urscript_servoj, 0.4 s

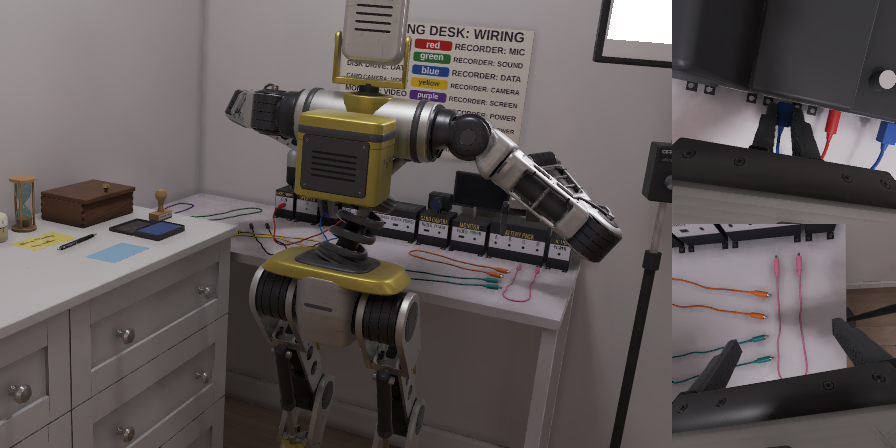R joints -8 58 6 132 53 -82 23, 383 -321 883, 47 8 -88, 17 -99 0, 110. L joints 84 44 -112 75 75 -45 41, 588 293 794, 40 0 -92, -2 -100 0, 18. Torso joints 390. Base. Camera -1416 -509 1346, 90 35 -26, 38 -92 8
servoj([-0.1477, 1.0176, 0.1061, 2.3009, 0.9171, -1.4267, 0.3966]) # right
rq_move(0) # right
servoj([1.4617, 0.7616, -1.9480, 1.3152, 1.3048, -0.7804, 0.7239]) # left
rq_move(214) # left
set_torso([0.390])
set_base([0.000, 0.000, 0.0000])

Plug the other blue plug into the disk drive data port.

servoj([-0.1421, 1.0175, 0.1008, 2.2975, 0.9173, -1.4273, 0.3963]) # right
servoj([1.4562, 0.7494, -1.9415, 1.2909, 1.3009, -0.7656, 0.7182]) # left
rq_move(255) # left
set_base([0.000, 0.000, -0.0002])
